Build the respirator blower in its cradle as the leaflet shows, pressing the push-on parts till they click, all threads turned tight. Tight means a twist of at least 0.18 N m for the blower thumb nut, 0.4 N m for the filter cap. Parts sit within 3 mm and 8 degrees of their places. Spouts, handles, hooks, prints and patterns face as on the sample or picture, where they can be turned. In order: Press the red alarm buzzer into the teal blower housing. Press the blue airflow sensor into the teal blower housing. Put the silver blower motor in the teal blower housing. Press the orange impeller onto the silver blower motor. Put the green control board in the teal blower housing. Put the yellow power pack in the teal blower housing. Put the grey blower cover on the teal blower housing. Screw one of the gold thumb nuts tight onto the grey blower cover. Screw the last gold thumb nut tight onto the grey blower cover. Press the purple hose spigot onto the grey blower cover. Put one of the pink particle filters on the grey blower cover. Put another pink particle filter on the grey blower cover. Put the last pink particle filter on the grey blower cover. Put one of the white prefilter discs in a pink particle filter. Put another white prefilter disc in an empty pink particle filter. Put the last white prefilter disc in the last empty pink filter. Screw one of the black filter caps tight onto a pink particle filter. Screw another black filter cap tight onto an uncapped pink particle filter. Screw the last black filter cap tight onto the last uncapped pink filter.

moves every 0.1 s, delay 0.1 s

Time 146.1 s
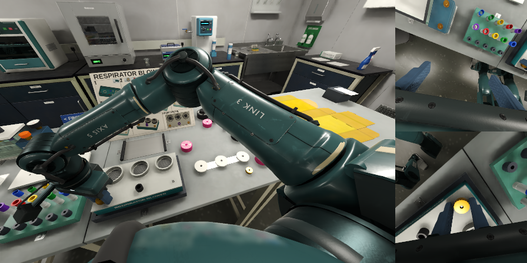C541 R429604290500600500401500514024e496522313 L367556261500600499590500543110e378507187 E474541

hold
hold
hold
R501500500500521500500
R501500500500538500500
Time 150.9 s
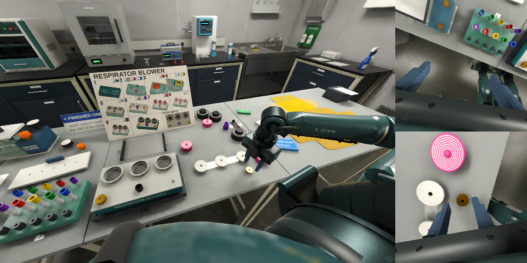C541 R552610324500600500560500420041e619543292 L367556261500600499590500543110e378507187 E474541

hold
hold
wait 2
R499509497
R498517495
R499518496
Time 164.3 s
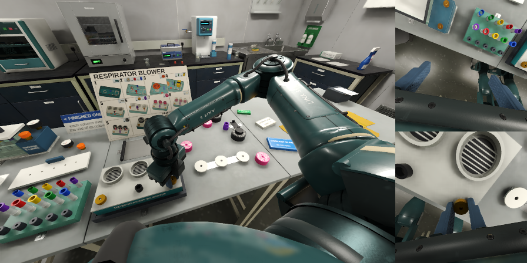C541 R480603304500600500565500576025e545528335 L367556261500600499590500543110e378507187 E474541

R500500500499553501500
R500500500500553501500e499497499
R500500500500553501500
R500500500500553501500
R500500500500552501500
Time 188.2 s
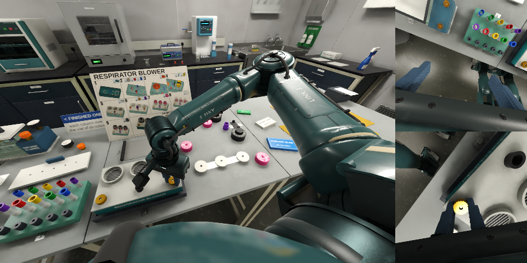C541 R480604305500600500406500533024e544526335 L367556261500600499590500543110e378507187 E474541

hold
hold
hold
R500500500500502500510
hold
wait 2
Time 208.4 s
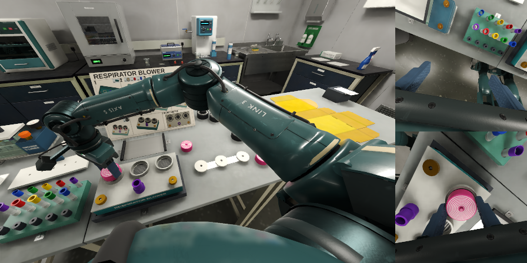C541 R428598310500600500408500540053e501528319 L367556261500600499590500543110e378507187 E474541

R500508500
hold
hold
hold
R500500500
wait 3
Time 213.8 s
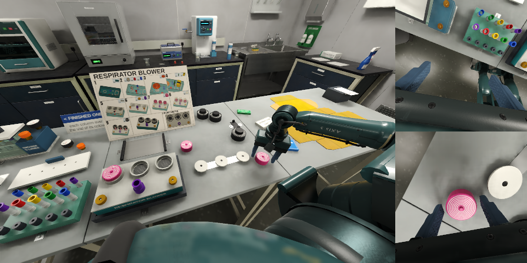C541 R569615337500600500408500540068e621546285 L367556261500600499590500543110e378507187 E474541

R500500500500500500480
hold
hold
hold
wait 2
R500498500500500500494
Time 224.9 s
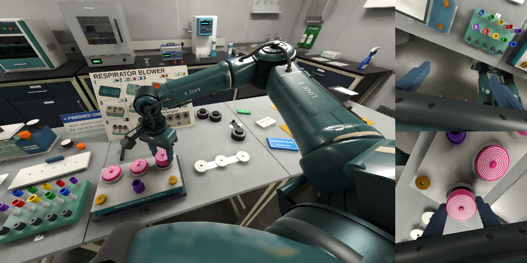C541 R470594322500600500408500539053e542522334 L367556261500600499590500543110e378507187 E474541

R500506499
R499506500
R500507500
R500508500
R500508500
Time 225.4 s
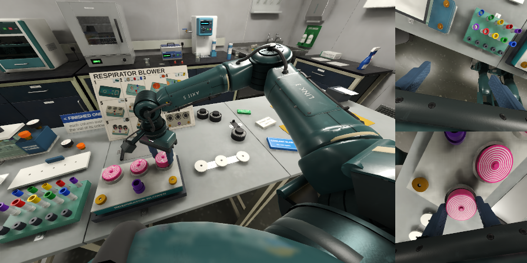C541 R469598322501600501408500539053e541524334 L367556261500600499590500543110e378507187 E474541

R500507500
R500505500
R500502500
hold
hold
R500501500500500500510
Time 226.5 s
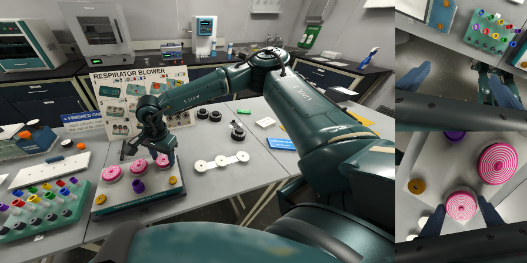C541 R469600322500600500408500539061e540525334 L367556261500600499590500543110e378507187 E474541

R513477502500491500500
R532480505500483500500
R547488507500479500507
R554494508500479500500
R552504508500480499500
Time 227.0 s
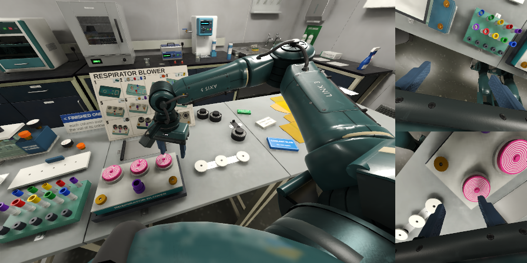C541 R484591324500600500401500514068e561522333 L367556261500600499590500543110e378507187 E474541

R548514507500480499500e548510491
R538526506500485499500e535513492
R523537504500493500500e518515496
R510537501e503517501
R503525500e499510502
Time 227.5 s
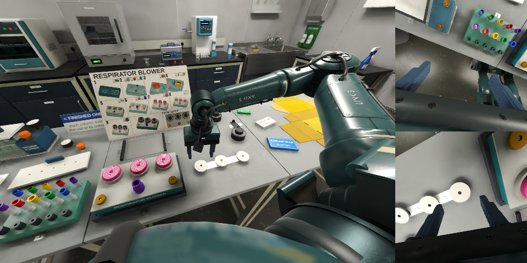C541 R504603327500600500401500489068e576529330 L367556261500600499590500543110e378506187 E474541

R501513500e499505501
R500505501
hold
hold
hold
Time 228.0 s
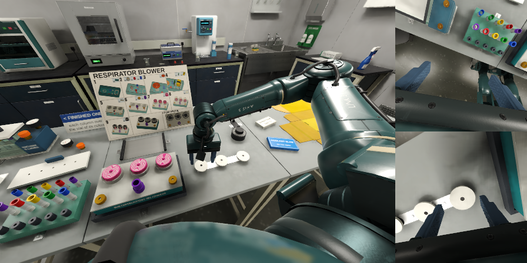C541 R504608327500600500401500489068e576530330 L367555261500600499590500543110e378507187 E474541

R499509499
R498518499
R498519499
R499514499
R500507500
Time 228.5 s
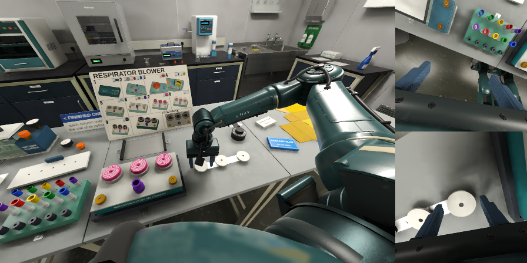C541 R504614327500600500401500489068e574533331 L367555261500600499590500543110e378507187 E474541

hold
hold
R500500500500500500479
hold
hold
hold
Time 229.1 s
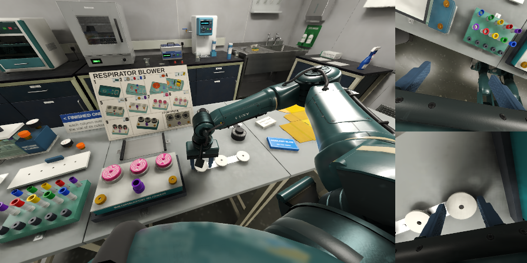C541 R504616327500600500401500489054e574534332 L367555261500600499590500543110e378507187 E474541

hold
hold
R500498500500500500492
R500488500500499500500
R499476500500498500500
R494464498500495500500
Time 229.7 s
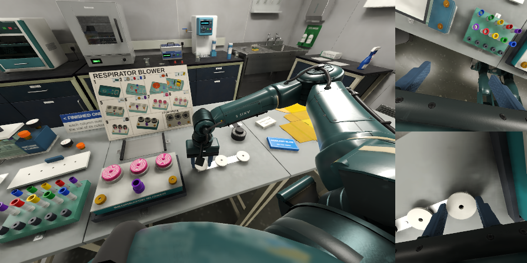C541 R504610327500600500401500488053e575532331 L367555261500600499590500543110e378507187 E474541

R486457496500492500500
R474459494500490499500e477477504
R464467492500489499500e464478506
R455480489500490500500
R451489488499491500500
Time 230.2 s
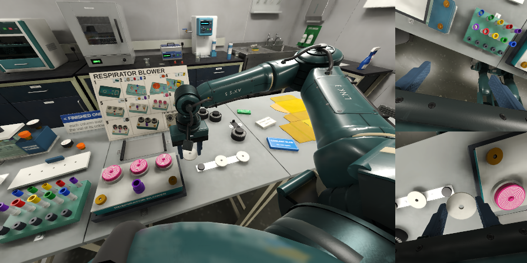C541 R488592324500600501404501471053e561522333 L367556261500600499590500543110e378507187 E474541

R449494488499492500500
R448496488500492501500
R449497487500492501500
R449497488500492501500
R449497488500492501500
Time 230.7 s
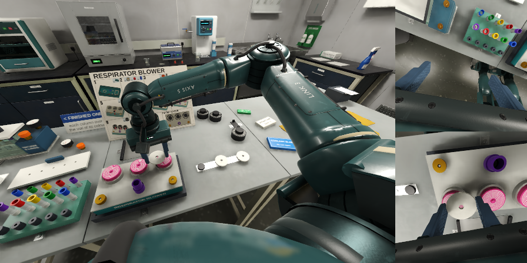C541 R463590318501600500409500458053e538522333 L367556261500600499590500543110e378507187 E474541

R449497488501492500500
R449496488501492500500
R450497488500492501500
R455501490500492501500
R463506492500493501500
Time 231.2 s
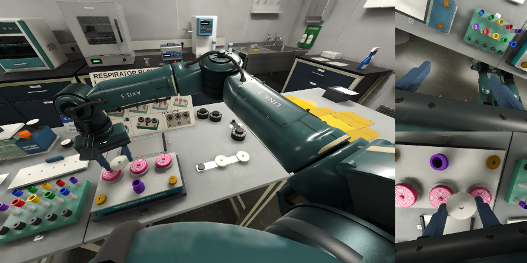C541 R436588311501600499417500444053e512524325 L367556261500600499590500543110e378507187 E474541

R478510496501496501500
R492512499
R500510501
R501506501
R500503501
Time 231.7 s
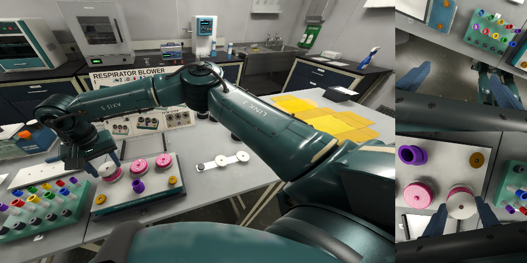C541 R428593310500600500420500440053e502529320 L367556261500600499590500543110e378507187 E474541

hold
hold
hold
R501502501
R501505501
R501506501
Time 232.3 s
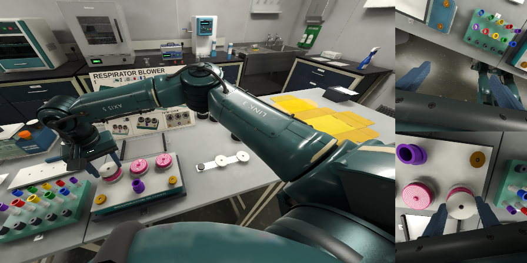C541 R428594310500600500420500440053e502529320 L367556261500600499590500543110e378507187 E474541

R501506500
R500506500
R500506500
hold
hold
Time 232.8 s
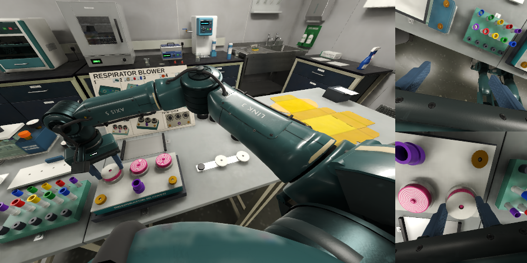C541 R428597310500600501420500440053e502530320 L367556261500600499590500543110e378507187 E474541

R500500500
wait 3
R500500500500500500510
R500500500500500500509
hold
hold
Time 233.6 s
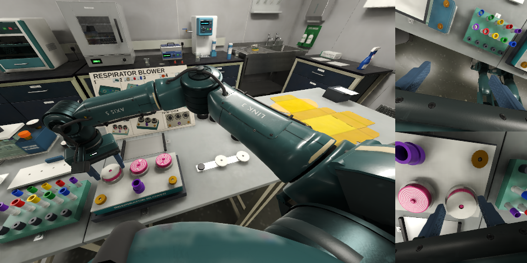C541 R429597310500600500420500440062e502530320 L367556261500600499590500543110e378507187 E474541

R500496500
R502487500500498500500
R509479502500496500500
R524477506500494500500
R538482509499492500507
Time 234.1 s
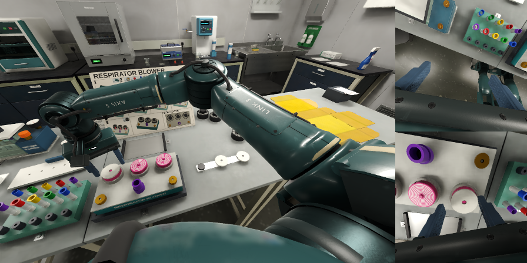C541 R431591311500600501422500437062e504528321 L367556261500600499590500543110e379507187 E474541

R547490512500492499500
R551498513500493499500
R551500513500493500500
R552501513500493500500
R552501513500492499500
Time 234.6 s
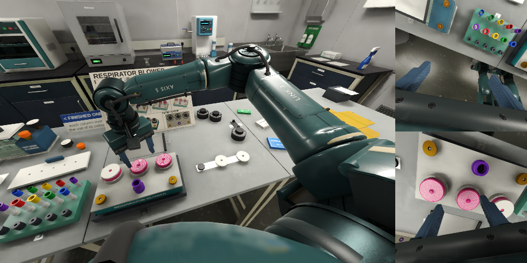C541 R457587317499600500432500427069e528523331 L367556261500600499590500543110e378507187 E474541

R552501513499492499500
R551500513500493499500
R551500513500493499500
R552500513500493499500e553502495
R552500514500493499500e554503491
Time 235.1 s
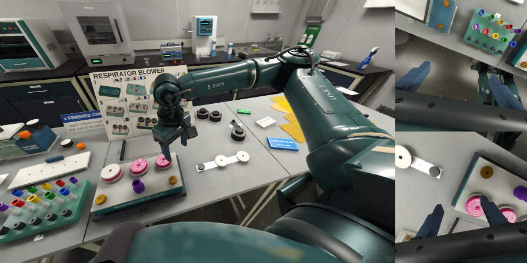C541 R488587324500600500444500417069e562525333 L367556261500600500590500543110e378507187 E474541

R551500513500493500500e554503486
R551502513500493500500
R551505513500492499500
R549512512500492499500
R543523511500493499500
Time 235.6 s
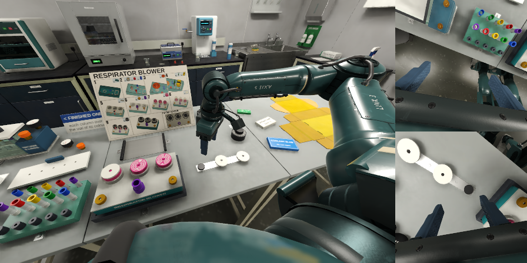C541 R515590331500600500456500410069e590529323 L367556261500600499590500543110e378507187 E474541

R534533509500495499500
R522538506
R512536503
R505525502
R501514501
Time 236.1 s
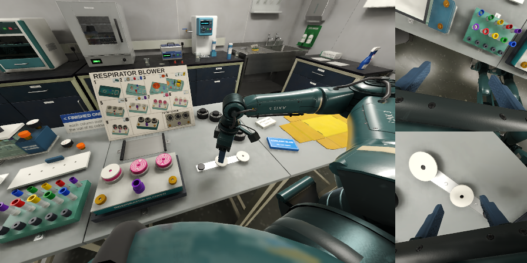C541 R526606334500600500460500408069e598536318 L367556261500600499590500543110e378507187 E474541

R500506500
hold
hold
R498509499
R497518498e495501504
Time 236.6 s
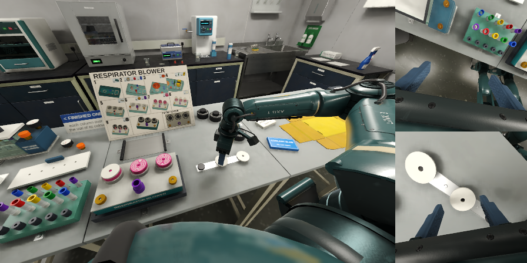C541 R526609334500600500460500408069e598537318 L367556261500600499590500543110e378507187 E474541

R498518498
R499513500
R500507500
hold
hold
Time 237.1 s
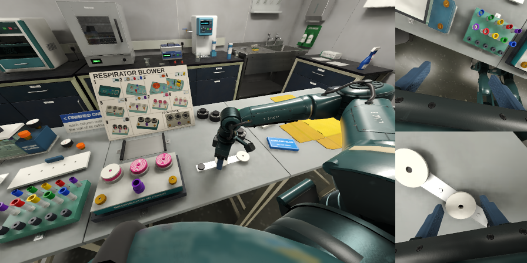C541 R525616333500600500460500408069e596538320 L367555261500600499590500543110e378507187 E474541

R500500500500500500478
hold
hold
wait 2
R500500500500500500492
R500494500500499500500
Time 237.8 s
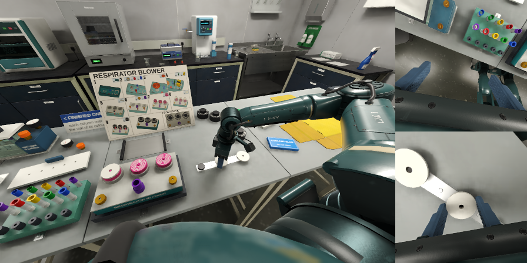C541 R526616333500600500460500408053e596538320 L367556261500600499590500543110e378507187 E474541

R500484500500498500500
R495472499500496500500
R486463496500493500500
R473464493500491500500
R461474491500491500500
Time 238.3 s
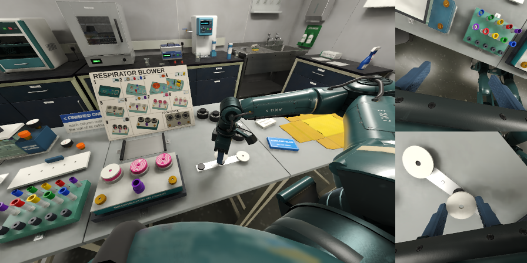C541 R523605333500600500466500406053e595535320 L367555261500600499590500543110e378507187 E474541

R454483490500491500500e458486523
R451489489500491500500e452487522
R450492488500492500500e450489519
R450493488499492500500
R450492488500492501500
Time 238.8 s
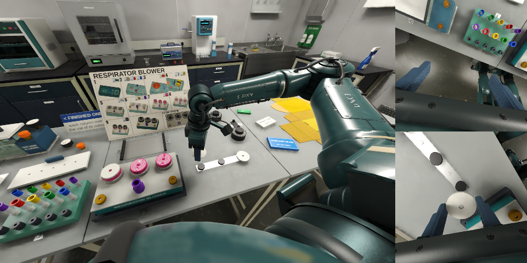C541 R496595327501600500484500401053e567528333 L367555261500600499590500543110e378507187 E474541

R450492488500492501500
R451492489500492501500
R451492489500492500500
R451493488500492500500
R450493488500491501500
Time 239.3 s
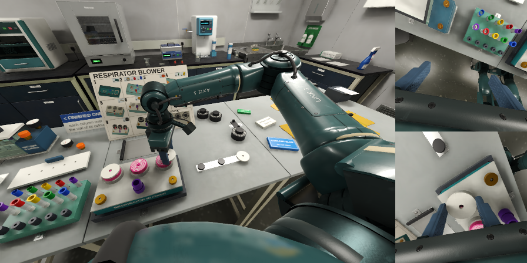C541 R472591321501600500497500400053e545527335 L367556261500600499590500543110e378507187 E474541

R454495489500492501500
R460500491500492501500
R472506494500494500500
R487510498
R498510500
